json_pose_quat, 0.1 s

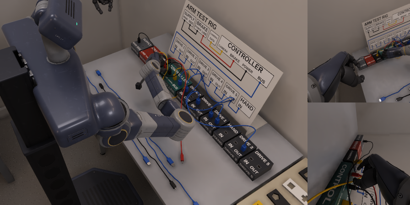R 541 197 72, 76 4 -65, 0 100 7, 16, tips 15 25 125, 15 69 125, 6 44 73, -10 41 66, -22 39 60. L 379 440 312, 0 -35 -94, -100 -1 0, 15, tips 15 -26 124, 15 -68 126, 7 -44 74, -10 -40 66, -21 -39 59. Base. Camera -116 -774 1117, 35 57 -74, 85 -53 0
{"right": {"position": [0.541, 0.197, 0.072], "rotation": [0.416, 0.014, 0.909, 0.030], "gripper": 0.016, "thumb": [0.015, 0.025, 0.125], "index": [0.015, 0.069, 0.125], "middle": [0.006, 0.044, 0.073], "ring": [-0.010, 0.041, 0.066], "little": [-0.022, 0.039, 0.060]}, "left": {"position": [0.379, 0.440, 0.312], "rotation": [0.126, 0.699, -0.692, 0.125], "gripper": 0.015, "thumb": [0.015, -0.026, 0.124], "index": [0.015, -0.068, 0.126], "middle": [0.007, -0.044, 0.074], "ring": [-0.010, -0.040, 0.066], "little": [-0.021, -0.039, 0.059]}, "base": [0.000, 0.000, 0.000]}

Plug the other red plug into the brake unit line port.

{"right": {"position": [0.524, 0.195, 0.105], "rotation": [0.415, 0.037, 0.908, 0.045], "index": [0.015, 0.068, 0.125], "middle": [0.006, 0.044, 0.074], "little": [-0.021, 0.039, 0.060]}, "left": {"position": [0.379, 0.403, 0.302], "rotation": [0.132, 0.689, -0.700, 0.138], "thumb": [0.015, -0.025, 0.124], "little": [-0.022, -0.039, 0.059]}}
